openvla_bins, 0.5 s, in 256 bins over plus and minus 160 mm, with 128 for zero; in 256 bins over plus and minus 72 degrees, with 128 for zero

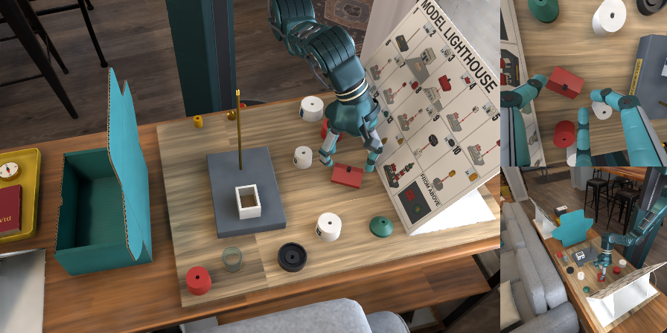R 180 -23 905, -12 68 72, -95 -30 12, 60, tips 0 -72 152, 19 11 152, -19 11 152. Base. Camera 792, -1 -60 -80

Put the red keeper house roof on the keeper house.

128 128 128 128 128 128 100 128 122 128 126 126 128 132 126 128 128 128 128
